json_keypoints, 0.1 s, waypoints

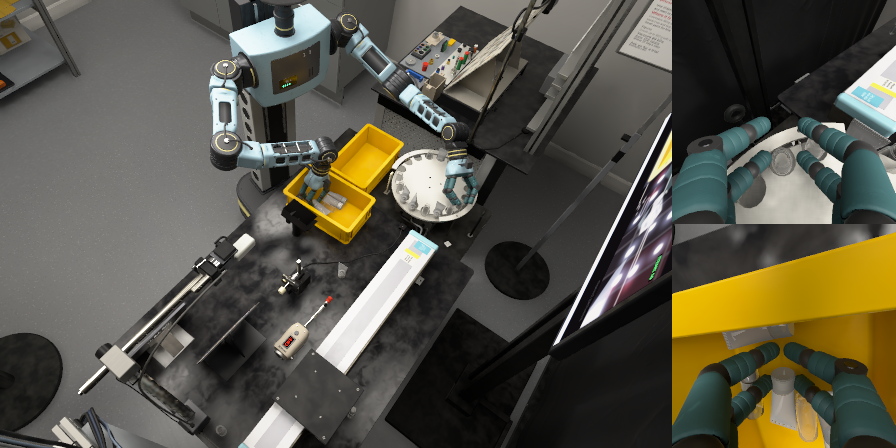R 438 -160 822, 2 -24 -97, -13 96 -24, 3, tips 18 -11 129, 19 7 128, -19 16 131, -19 -17 131. L 788 191 937, 74 -37 -56, -46 -89 -2, 24, tips 19 20 131, 19 -20 131, -19 -20 131, -19 21 131. Base. Camera 1170 -691 2110, -40 35 -85, 60 80 5
{"right": {"points": [435.6, -130.4, 938.7, 439.9, -170.5, 825.2, 436.8, -148.7, 819.6], "thumb": [18.5, -11.4, 128.9], "index": [18.6, 7.5, 128.0], "middle": [-18.6, 16.0, 130.5], "ring": [-18.6, -17.3, 131.0]}, "left": {"points": [698.8, 234.8, 1004.2, 777.6, 171.1, 936.3, 797.8, 210.2, 937.3], "thumb": [18.6, 20.0, 130.9], "index": [18.6, -20.1, 130.9], "middle": [-18.6, -19.9, 130.9], "ring": [-18.6, 20.6, 131.1]}, "base": [0.0, 0.0, 0.000]}

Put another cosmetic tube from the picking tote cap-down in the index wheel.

{"right": {"points": [435.6, -130.0, 985.6, 440.5, -175.9, 873.5, 435.8, -142.7, 865.0], "thumb": [18.5, -15.4, 130.9], "index": [18.6, 15.5, 131.0], "middle": [-18.6, 15.0, 131.0], "ring": [-18.6, -14.8, 131.0]}, "left": {"points": [698.7, 235.0, 1047.7, 777.7, 171.6, 979.8, 797.6, 210.2, 980.9], "thumb": [18.6, 19.8, 130.9], "index": [18.6, -19.7, 130.7], "middle": [-18.6, -20.3, 131.0], "ring": [-18.6, 20.1, 131.1]}, "base": [0.2, -0.4, 0.000]}
